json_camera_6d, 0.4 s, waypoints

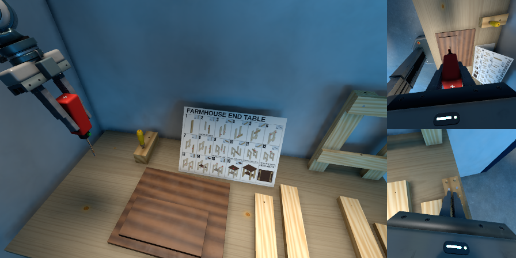R 853 370 725, 28 39 88, 83 36 -42, 6. L -305 -23 504, 31 76 57, 19 -63 75, 42. Base. Head 11 40. Camera 819, 0 -76 -65
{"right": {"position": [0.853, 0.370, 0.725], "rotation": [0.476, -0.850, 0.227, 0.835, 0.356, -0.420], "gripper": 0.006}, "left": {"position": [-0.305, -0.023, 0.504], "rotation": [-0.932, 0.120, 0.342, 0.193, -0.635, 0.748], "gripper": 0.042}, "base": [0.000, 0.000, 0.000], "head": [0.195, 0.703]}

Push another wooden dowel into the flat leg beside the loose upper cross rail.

{"right": {"position": [0.829, 0.346, 0.698], "rotation": [0.417, -0.873, 0.255, 0.876, 0.311, -0.367], "gripper": 0.000}, "left": {"position": [-0.305, -0.023, 0.503], "rotation": [-0.932, 0.119, 0.341, 0.193, -0.635, 0.748], "gripper": 0.032}, "base": [0.000, 0.000, 0.000], "head": [0.196, 0.706]}
